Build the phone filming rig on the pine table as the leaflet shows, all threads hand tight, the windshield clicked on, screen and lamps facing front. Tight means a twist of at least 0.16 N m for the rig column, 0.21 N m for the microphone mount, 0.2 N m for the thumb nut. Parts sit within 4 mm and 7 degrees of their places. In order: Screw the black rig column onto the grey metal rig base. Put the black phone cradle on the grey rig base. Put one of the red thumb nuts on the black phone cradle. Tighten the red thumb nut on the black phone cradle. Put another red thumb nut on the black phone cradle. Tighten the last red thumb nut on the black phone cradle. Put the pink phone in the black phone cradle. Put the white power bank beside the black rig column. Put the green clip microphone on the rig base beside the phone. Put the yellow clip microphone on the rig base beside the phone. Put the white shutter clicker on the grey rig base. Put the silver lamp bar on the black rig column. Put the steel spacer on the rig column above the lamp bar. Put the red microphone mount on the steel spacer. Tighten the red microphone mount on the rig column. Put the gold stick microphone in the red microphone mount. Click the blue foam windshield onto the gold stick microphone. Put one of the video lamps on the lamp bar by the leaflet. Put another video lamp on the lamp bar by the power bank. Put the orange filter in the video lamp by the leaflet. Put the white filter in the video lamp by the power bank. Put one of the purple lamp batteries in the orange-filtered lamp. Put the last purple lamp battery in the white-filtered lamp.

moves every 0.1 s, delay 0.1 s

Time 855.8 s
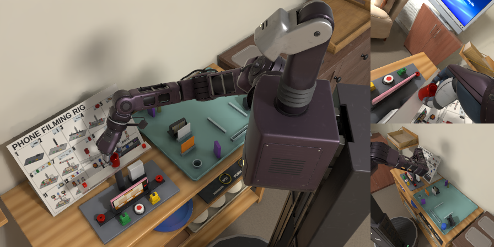C549 R440745423501600502442502419018t511518605i513559605m505538559r492534552l482533548e515702461

Rt491500500i509500500
Rt486505500i514495500
Rt486508500i513493500
Rt493509500i506492500
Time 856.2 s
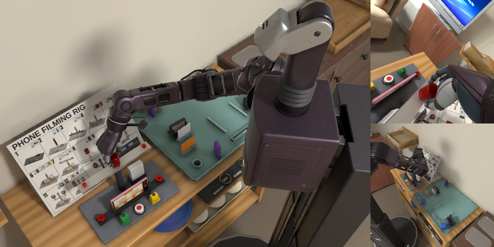C549 R440745423501600502442502419019t503517605i521559605m505538559r492534552l482533548e515702461

Rt502511500i498490499
Rt509513500i493487497
Rt511514499i493487496
R500500498t512509500i494490497
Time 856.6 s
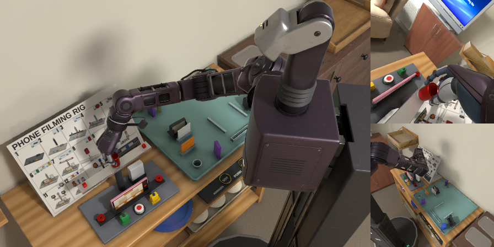C549 R440745423500600502442502419007t497525605i526551605m505538559r492534552l482533548e515702462

Rt512509499
Rt513509499i493490496
Rt513510498i493490496
Rt513511497i492490495
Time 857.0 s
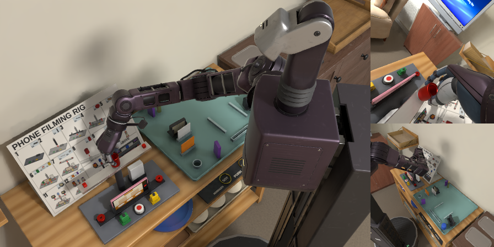C549 R440745423501600502442502419009t500523605i525552606m505538559r492534552l482533548e515702461

Rt513512497i493490496
Rt513513497i494489496
Rt511515496i496488496
Rt510515496
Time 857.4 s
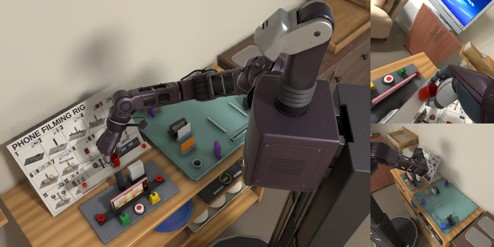C549 R440745423501600502442502419015t506519605i516556606m505538559r492534552l482533548e515702461

Rt503499499i498502499
Rt502497500i500505500
Rt499497500i502504500
Rt493499500i507501500
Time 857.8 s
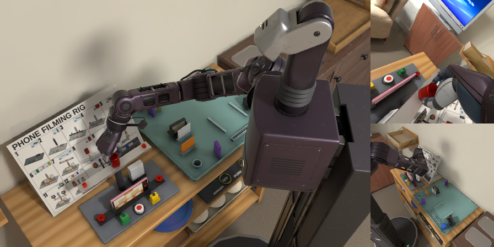C549 R440745423501600502442502419019t512517604i512559605m505538559r492534552l482533548e515702461

Rt487503500i512497500
Rt485507500i514493500
Rt490509500i509492500
Rt499510500i502491499
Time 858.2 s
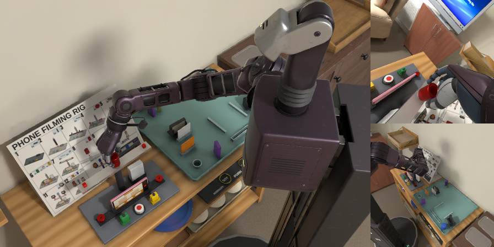C549 R440745423501600502442502419017t499518605i525558605m505538559r492534552l482533548e515702461

Rt507513499i494488497
Rt511514499i492487496
Rt512510500i493490497
hold
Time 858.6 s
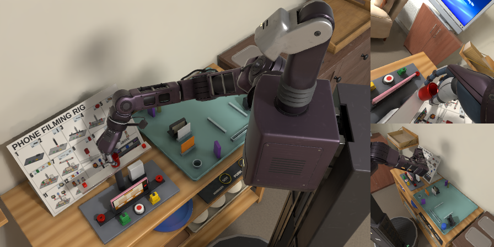C549 R440745424501600502442502419006t497525605i527551605m505538559r492534552l482533548e515702461

Rt512509499i493490496
Rt512510498i493490496
Rt513511497i493490495
Rt513512497i493490496
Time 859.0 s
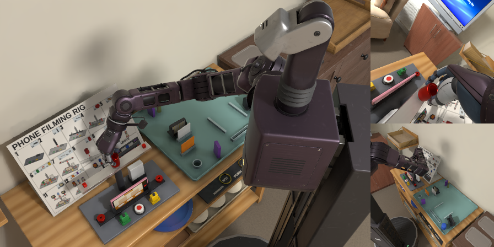C549 R440745423501600502442502419010t500522605i523553606m505538559r492534552l482533548e515702461

Rt513513497
Rt512514496i495488496
Rt510515496
Rt504500500i497501500
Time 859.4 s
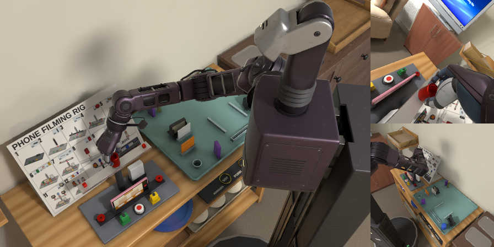C549 R440745423501600502442502419016t507519605i515556605m505538559r492534552l482533548e515702461

Rt502498500i499504500
Rt501497500i500504500
Rt496498499i504502499
Rt489501500i510499500
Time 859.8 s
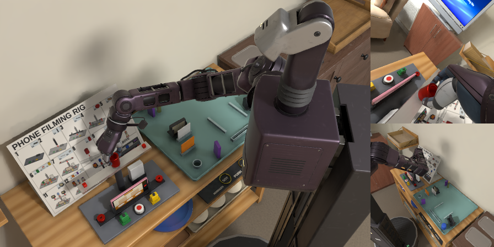C549 R440745423501600502442502419020t511517605i513560605m505538559r492534552l482533548e515702461

Rt485506500i514495500
Rt487508499i512493500
Rt495510499i505492499
Rt504512499i497489498
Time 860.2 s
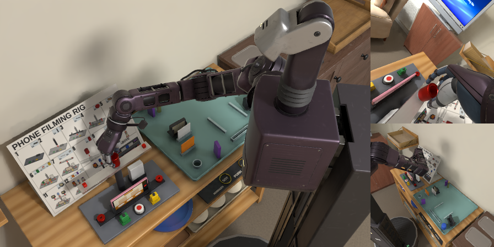C549 R440745423501600502442502419015t497520605i527556605m505538559r492534552l482533548e515702461

Rt510513500i493487497
Rt513509500
Ri494490497
Rt512509499i493491496
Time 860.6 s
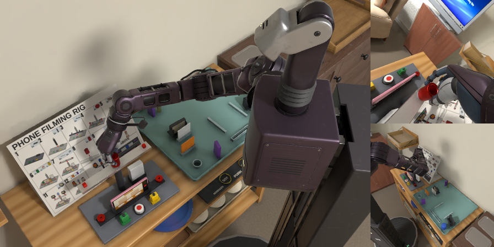C549 R440745423500600502442502419007t498525605i526551605m505538559r492534552l482533548e515702461

Rt512509499
Rt513510498i493491496
Rt513511497i493490496
R501500499t513512497i493490496
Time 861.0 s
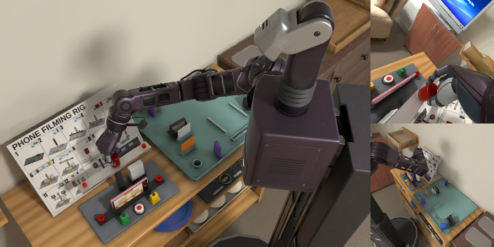C549 R440745423501600502442502419011t501522605i522553605m505538559r492534552l482533548e515702461

Rt513514497
Rt511515496i497488496
Rt506501500i497500500
Rt503498500i498503500
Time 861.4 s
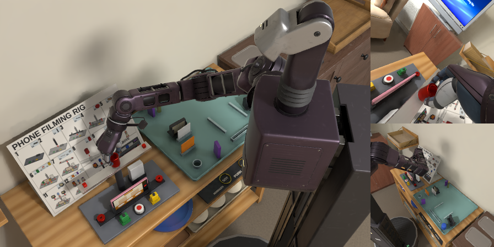C549 R440745423500600502442502419016t508519605i515557605m505538559r492534552l482533548e515702461

Rt502497500i499504500
Rt498498499i502503499
Rt492500500i508500500
Rt486504500i513496500
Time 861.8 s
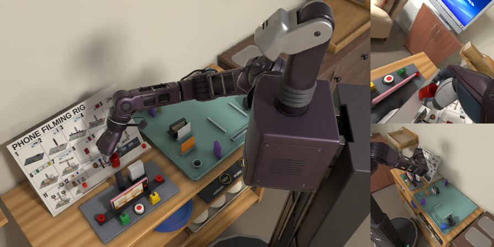C549 R440745423501600502442502419020t511516605i513560605m505538559r492534552l482533548e515702461

Rt486507500i514493500
Rt492509500i508492500
Rt501510500i500490499
Rt508513499i493488497
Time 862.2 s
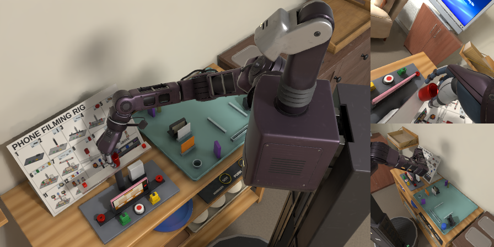C549 R440745423501600502442502419013t496521605i528555605m505538559r492534552l482533548e515702461

Rt511515499i492487496
Rt512510500i493490497
Rt512508500
Rt512509499i493490496
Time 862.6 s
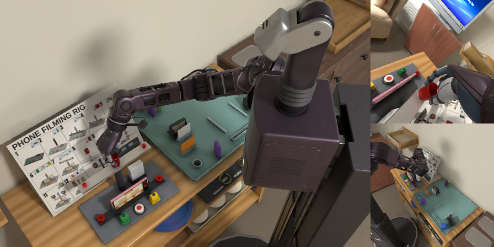C549 R440745423501600502442502419007t498525605i526551605m505538559r492534552l482533548e515702461

Rt512510498i493490496
Rt512511497i493490495
Rt513512496i494490495
Rt513513496i495489495
